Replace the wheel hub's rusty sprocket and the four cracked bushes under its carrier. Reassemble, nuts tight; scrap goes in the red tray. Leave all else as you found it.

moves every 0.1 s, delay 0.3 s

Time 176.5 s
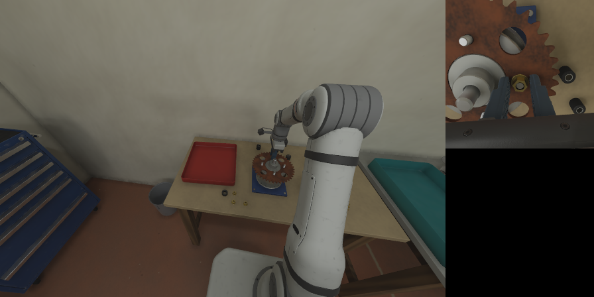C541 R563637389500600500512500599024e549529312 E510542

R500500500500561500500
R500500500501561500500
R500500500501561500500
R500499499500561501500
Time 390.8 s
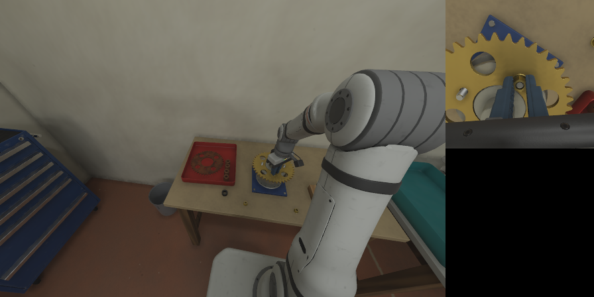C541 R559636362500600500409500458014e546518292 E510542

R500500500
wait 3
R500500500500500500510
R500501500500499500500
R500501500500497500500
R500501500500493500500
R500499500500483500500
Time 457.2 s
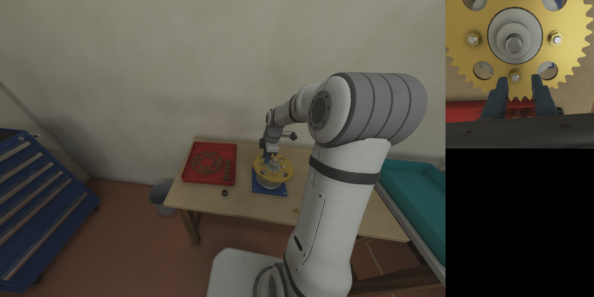C541 R550626375500600500499500400028e543519295 E510542

R533518459500470499500
R532521460499469499500
R531525462499469500500
R529529464500469500500
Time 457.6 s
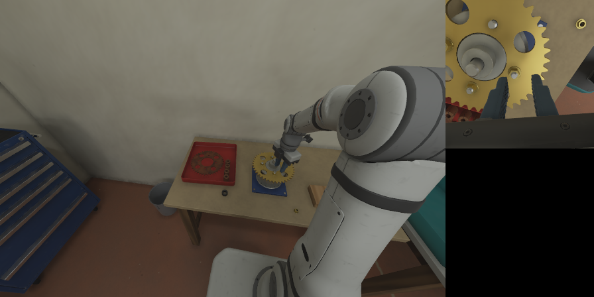C541 R563627359500600501541501409028e546515284 E510542

R527535468500470499500
R523540472499470499500
R517544479499470499500
R512544486500473499500
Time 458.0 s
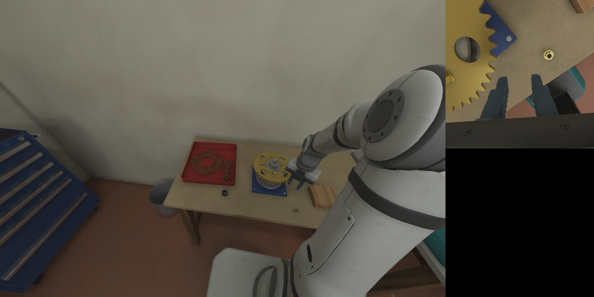C541 R576637342499600501577501436028e550514280 E510542

R506536493500480499500
R502526497500487500500
R500513499500494500500
hold
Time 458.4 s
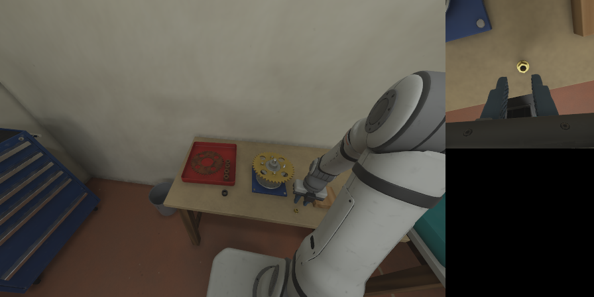C541 R584656333500600500596500474028e559519289 E510542

hold
R500508500500499500500
R500516500
R499518500
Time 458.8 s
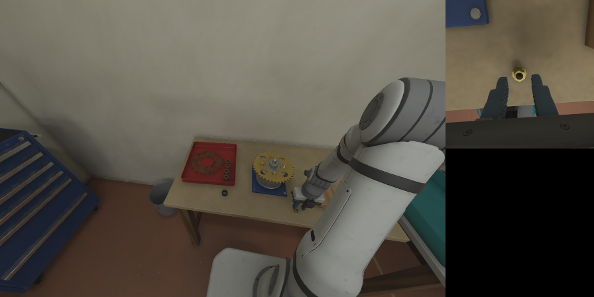C541 R584663332500600500599500485028e562522294 E510542

R499513500
R500507500
hold
hold
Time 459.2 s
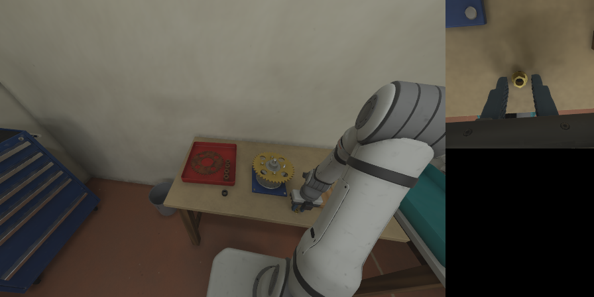C541 R584667332500600500599500486028e565524299 E510542

hold
R500500500500500500472
hold
hold
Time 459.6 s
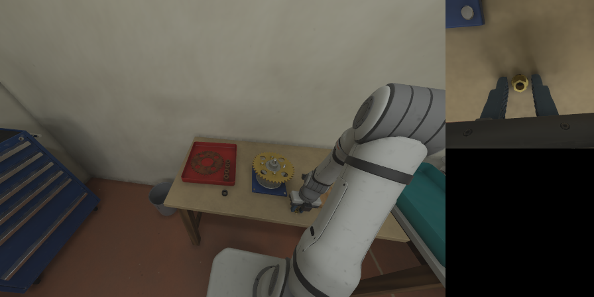C541 R584670332500600500599500486028e566525300 E510542

hold
hold
hold
hold
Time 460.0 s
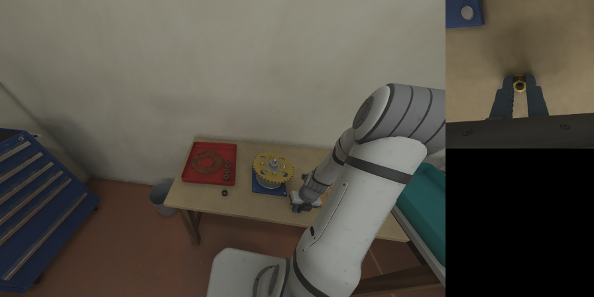C541 R584670332500600500599500486014e566525300 E510542

hold
R500488500500493500500
R500476500500483500500
R498464503500469499500
R498459507500457499500
R496457512499451500500
R495459517499449500500
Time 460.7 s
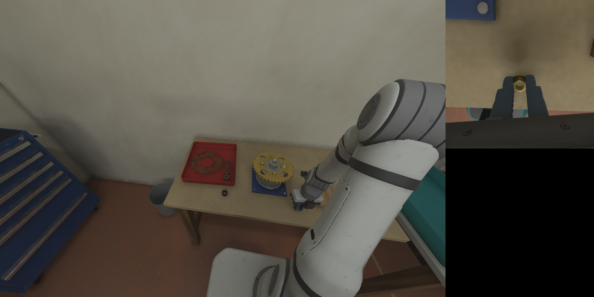C541 R584663332500600500600500503014e563523296 E510542

R493463524500449500500
R491467529500449500500
R489472533500449500500
R489477537500449500500
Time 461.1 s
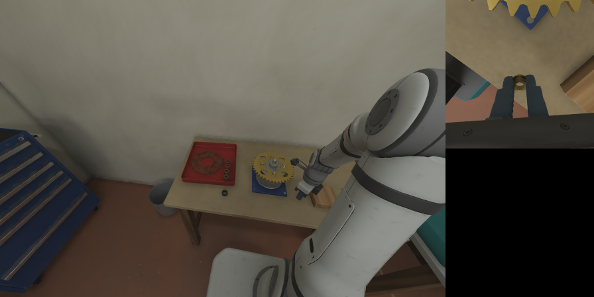C541 R583645338500600500572500569014e555516285 E510542

R488481539500449500500
R488483540500450500500
R487486540500451500500
R489490537500454500500
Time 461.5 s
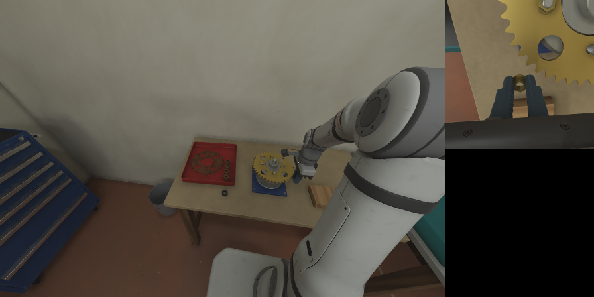C541 R579635351500600500515500599014e551516285 E510542

R492500527500465500500
R495508515501477501500
R498507506501488501500
hold
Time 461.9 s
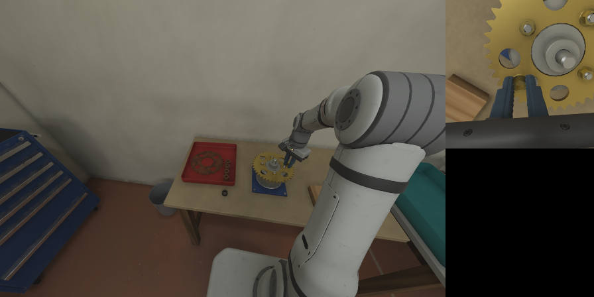C541 R573628369500600499440501580014e551519293 E510542

hold
R500500500
hold
R501501502
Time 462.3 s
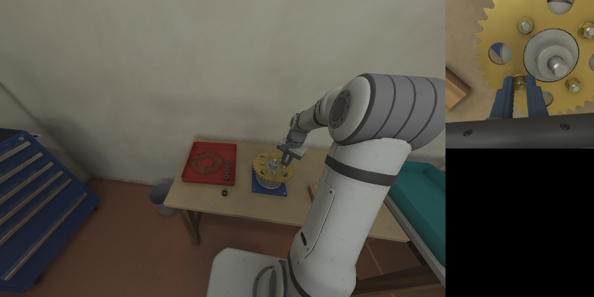C541 R572631372499600500428500570014e551521297 E510542

R503502503
R504502504
R504503504
R503503503
R502504503
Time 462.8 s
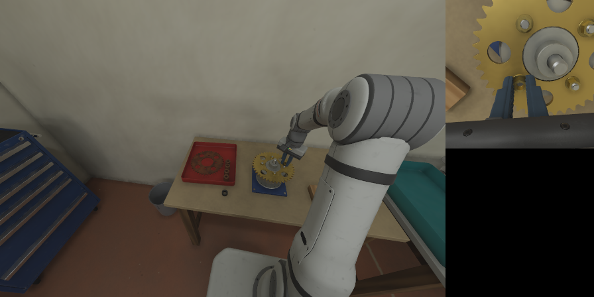C541 R573631372499600500429500570014e552521298 E510542

R502504502
R501505500
R500505500
R500505500
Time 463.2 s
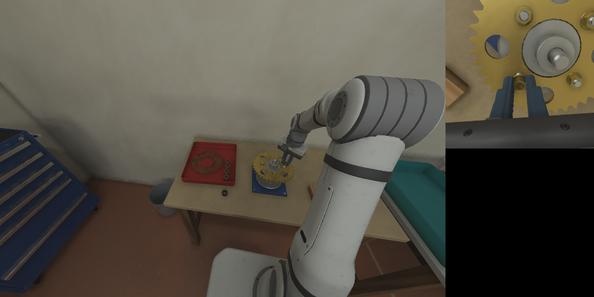C541 R574633374499600500429500570014e552522300 E510542

R500505500
R500505500
R500505500
R500505500
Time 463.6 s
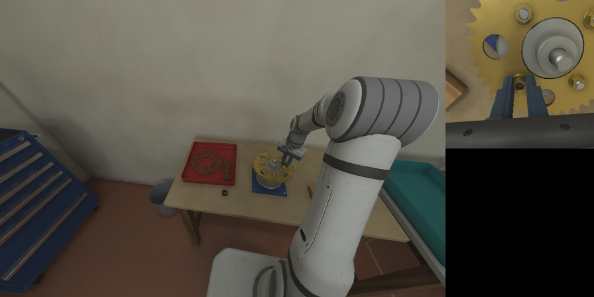C541 R574635374499600500429500570014e553523301 E510542

R500506500
R500500500
hold
hold
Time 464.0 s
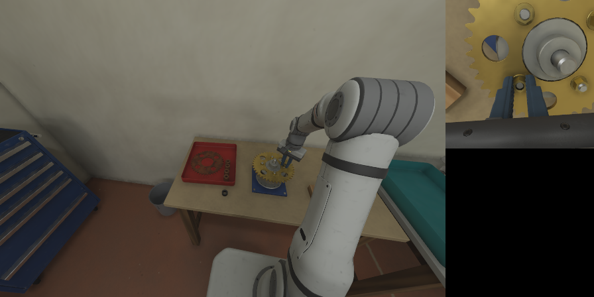C541 R574636374500600500429500570014e553523302 E510542

hold
hold
hold
R500501500500524500500
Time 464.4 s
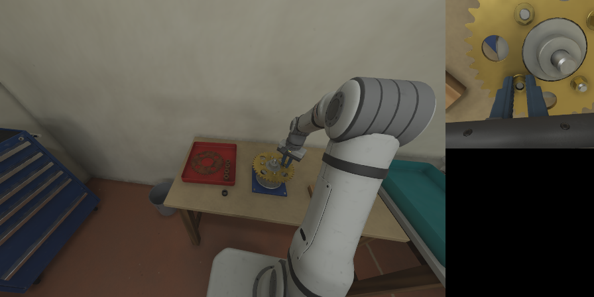C541 R574636374500600500429500570014e553523302 E510542

R500501500500548500500
R500501500500558500500
R500501500500559500500
R500501500500559500500
R500501500500560500500
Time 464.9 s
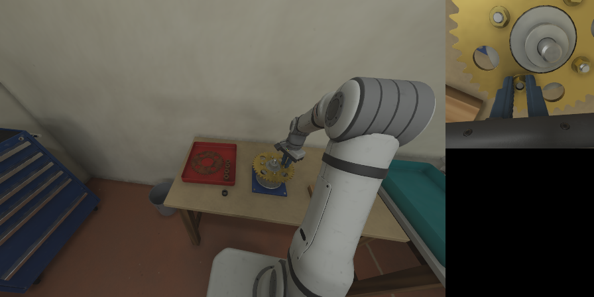C541 R574636374500600500466500594014e553523302 E510542

R500501500500560500500
R500501500500559500500
R500501500500559501500
R500501500501560501500
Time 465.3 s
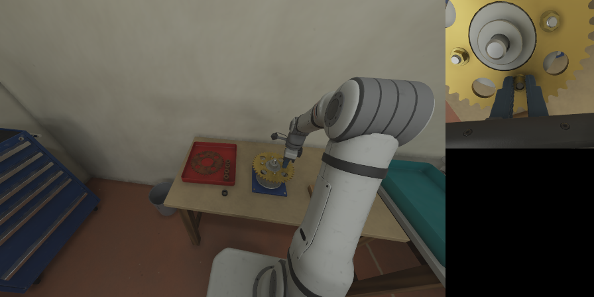C541 R574636374500600500550500586014e553523302 E510542

R500501500500560500500
R500501500500559500500
R500501499500559500500
R500501499500560500500
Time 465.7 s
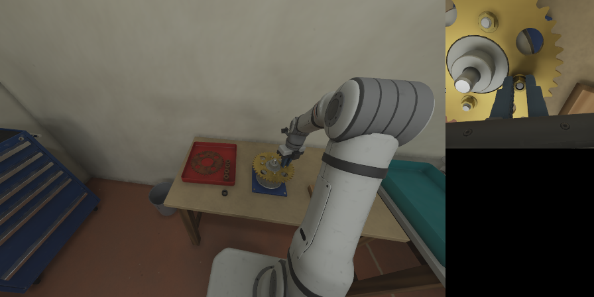C541 R574636374500600500599500517014e553523302 E510542

R500501499501559500500
R500501499501559500500
R499501499500559501500
R499501499500559501500
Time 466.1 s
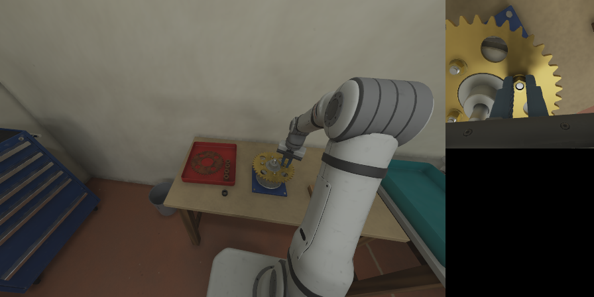C541 R575636374500600500576500435014e553523302 E510542

R499501500500559500500
R499501500500559500500
R499501500501559501500
R499501500501560500500
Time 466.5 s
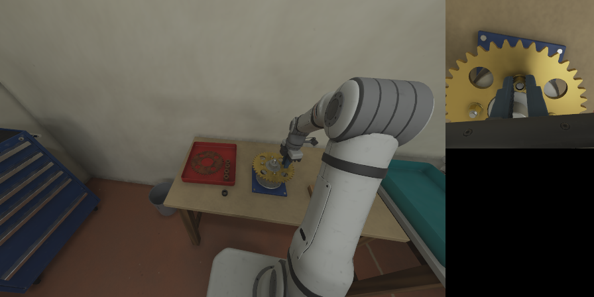C541 R575637374500600500500500400014e553523302 E510542

R499501500501560500500
R499501500501555500500
R499501500500535500500
hold
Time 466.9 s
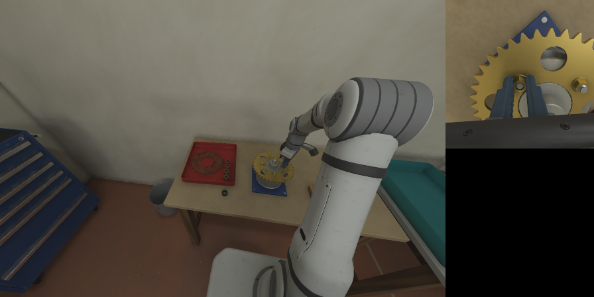C541 R574637374500600500431500428014e553523302 E510542

hold
hold
R500501500500499500510
hold
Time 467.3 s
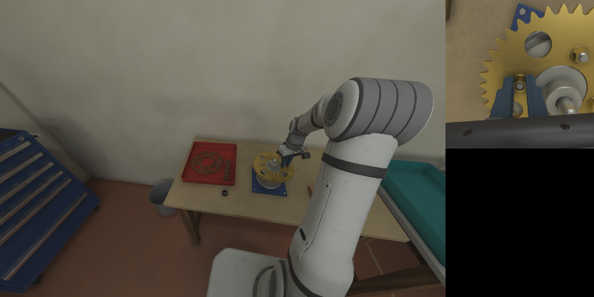C541 R574637374500600500404500473014e553523302 E510542

R500501500500497500500
R500501500500493500500
R499500500500482500500
R499499500500469500500
R500499500500456500500
R500499500500446500500
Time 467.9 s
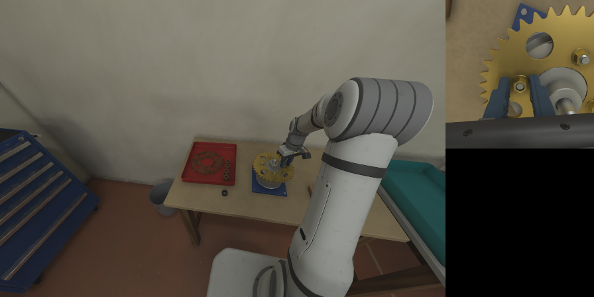C541 R574637374500600500405500468024e553523302 E510542

R500499500500441500500
R500500500500439500500
R500500500500439500500
R500500500500439500500
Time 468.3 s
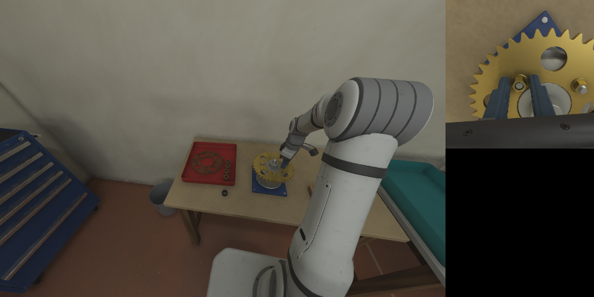C541 R574637374500600500440500420024e553523302 E510542

R500500500500439500500
R500500500500440500500
R500500500500440499500
R500499500500439499500
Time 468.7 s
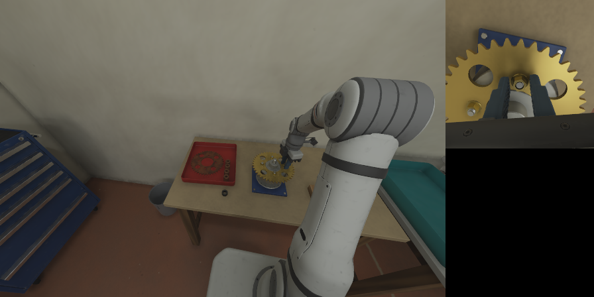C541 R574637374500600500515500401024e553523302 E510542

R500499500499439500500
R500500500499440500500
R500501500500440500500
R500500499500439500500
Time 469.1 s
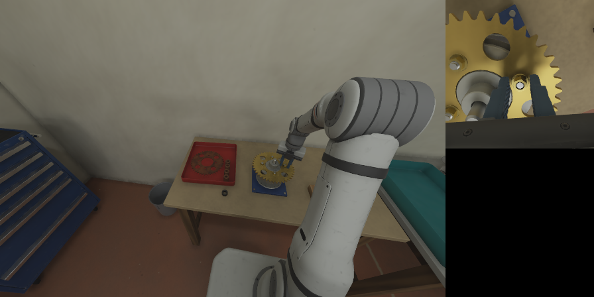C541 R574637374500600501592500460024e553523302 E510542

R500499500500439499500
R500499500500439499500
R500500500500439500500
R500500500500440500500
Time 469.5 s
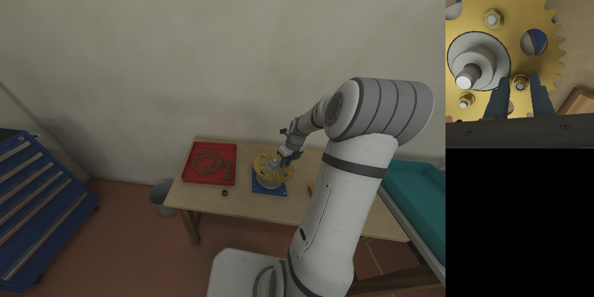C541 R574637374500600500589500546024e553523302 E510542

R500500500500440500500
R500500499500439500500
R500500499500439500500
R500500500500444500500
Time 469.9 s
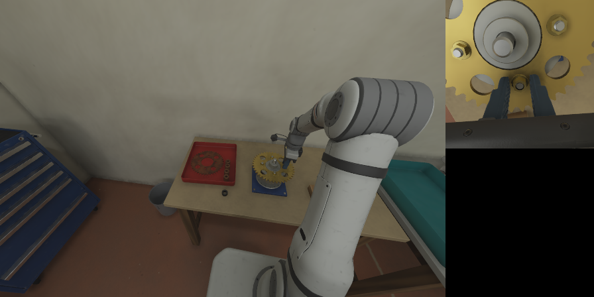C541 R574637374500600500519500598024e553523302 E510542

R500500500500464499500
hold
R500499500500498500500
hold
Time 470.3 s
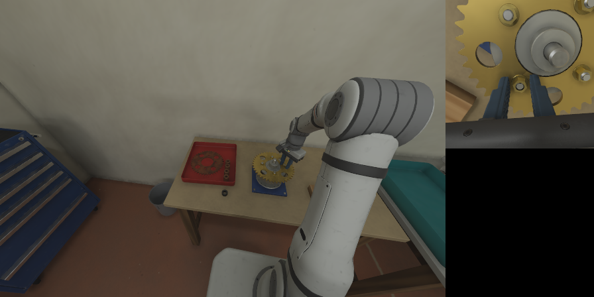C541 R574637374500600500445500583024e553523302 E510542

hold
R500500500500501500476
hold
R500500500500503500500
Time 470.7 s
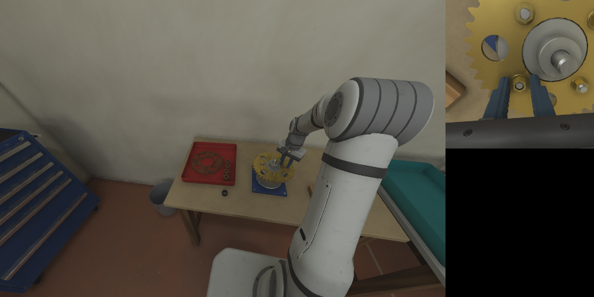C541 R574637374500600500428500570024e553523302 E510542

R500500500500507500500
R500501500500518500500
R500501500500530500500
R500501500500544500500
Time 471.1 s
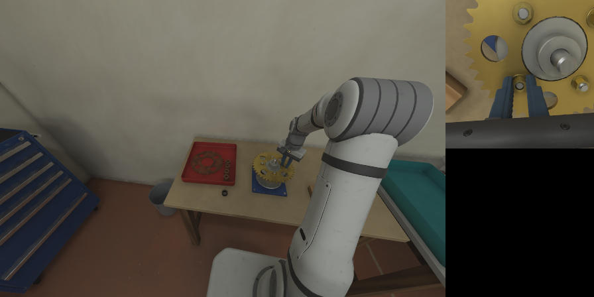C541 R574637374500600500430500571015e553523302 E510542

R500501500501555500500
R500501500501560500500
R500501500500560501500
R500501500500560501500
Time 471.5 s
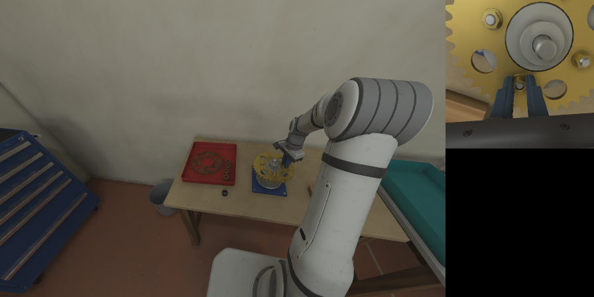C541 R574637374500600500475500597014e553523302 E510542

R500501500500561500500
R500501500500561500500
R500501500501561500500
R500501500501561500500
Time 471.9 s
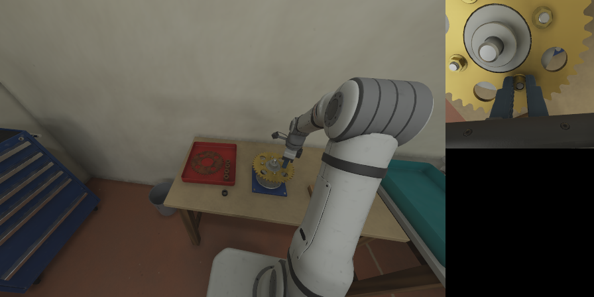C541 R574637374500600500560500580014e553523302 E510542

R500501500500561500500
R500501500500560501500
R500501500501560500500
R500501500500561500500
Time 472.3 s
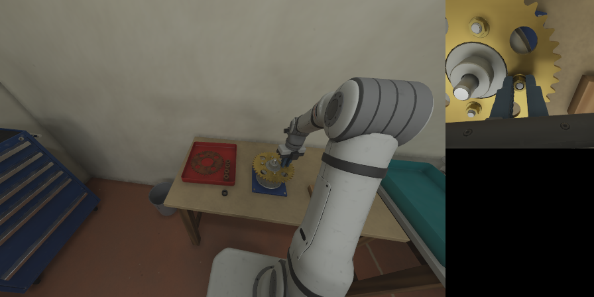C541 R574637374500600500600500503014e553523302 E510542

R500501500500561501500
R500501500501561500500
R500501500501561500500
R500501500501560500500
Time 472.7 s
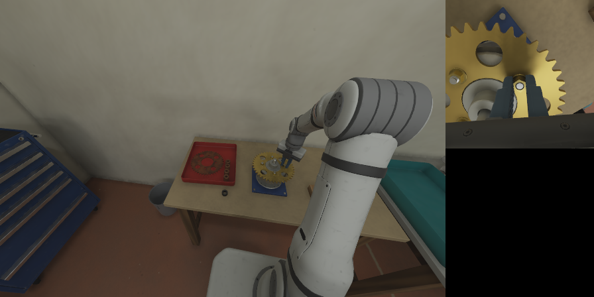C541 R574637374500600500565500424014e553523302 E510542

R500501500500560500500
R500501500501561501500
R500501500501561500500
R500501500500561500500
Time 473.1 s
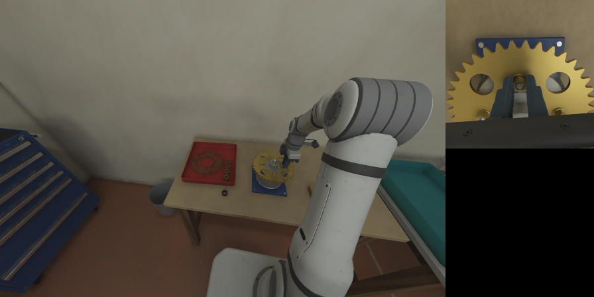C541 R574637374500600500492500400014e553523302 E510542

R500501500500556500500
R500501500500536500500
hold
hold
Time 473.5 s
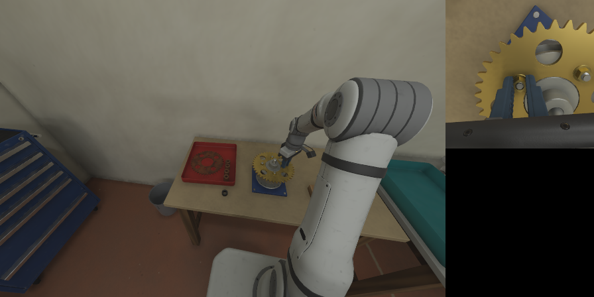C541 R574637374500600500417500444014e553523302 E510542

R500501500500500500500
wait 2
R500501500500499500510
R500501500500498500500
R500501500500496500500
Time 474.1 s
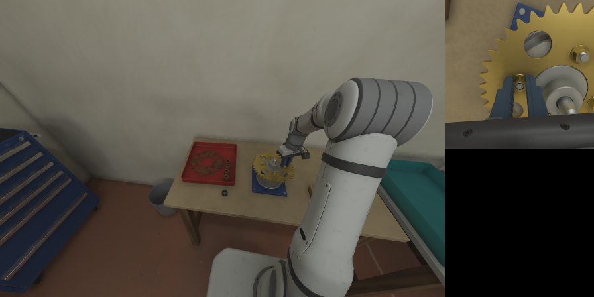C541 R574637374500600500404500474014e553523302 E510542

R499500500500493500500
R500499500500482500500
R500499500500470500500
R500499500500456500500
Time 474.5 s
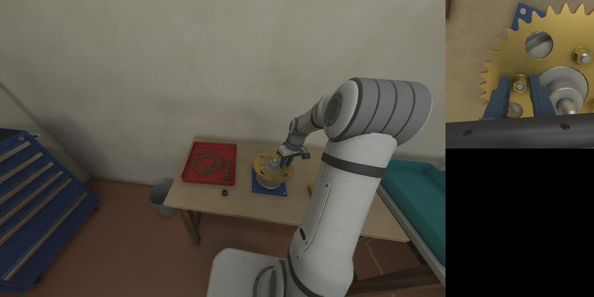C541 R574637374500600500404500471024e553523302 E510542

R500499500500445500500
R500499500500440500500
R500500500500440500500
R500500500500440500500
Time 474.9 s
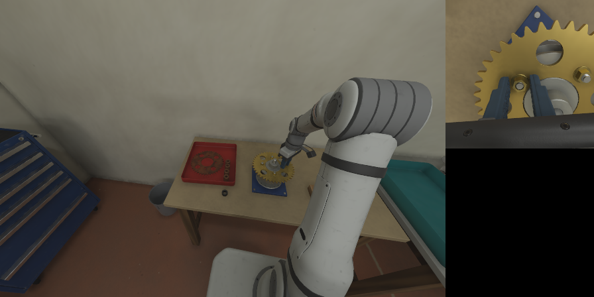C541 R574637374500600500425500434024e553523302 E510542

R500500499500439500500
R500500500500439500500
R500500500500440500500
R500500500500440499500
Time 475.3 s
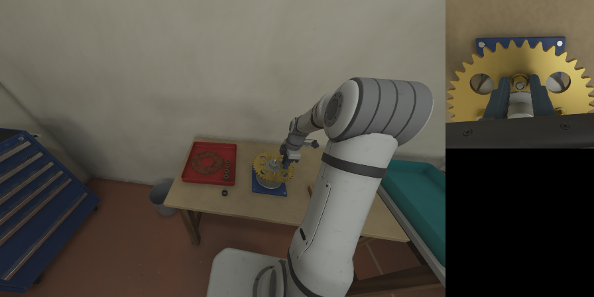C541 R574637374500600500492500400024e553523302 E510542

R500500500500439499500
R500499500500439500500
R500500500499439500500
R500500500500440499500
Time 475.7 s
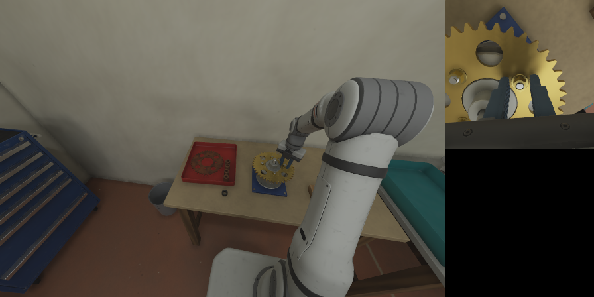C541 R574637374500600500580500440024e553523302 E510542

R500500500500440500500
R500499499500439500500
R500500500500439500500
R500500500500439499500
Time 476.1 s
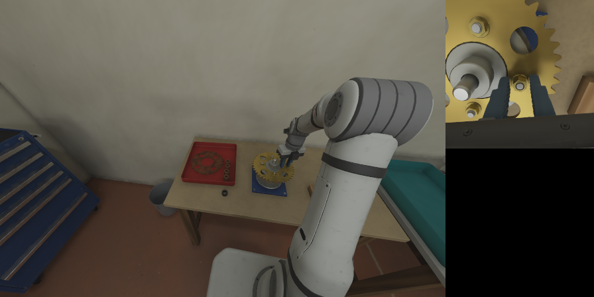C541 R574637374500600500597500525024e553523302 E510542

R500500500500440499500
R500500500500440500500
R500499500500439500500
R500500500500439500500
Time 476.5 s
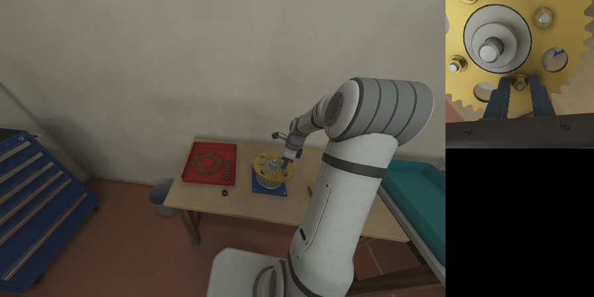C541 R574637374500600500540500591024e553523302 E510542

R500500499500443499500
R500500499500464499500
R500499500500487500500
hold
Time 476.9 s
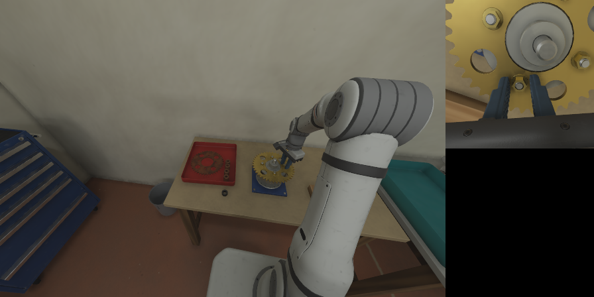C541 R574637374500600500464500593024e553523302 E510542

hold
R500500500500501500476
hold
R500500500500503500500
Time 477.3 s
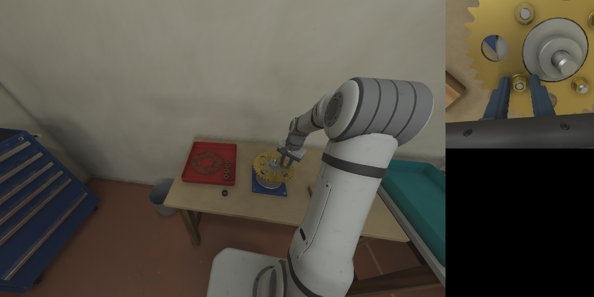C541 R574637374500600500428500570024e553523302 E510542

R500500500500507500500
R500501500500518500500
R500501500500530500500
R500501500500544500500
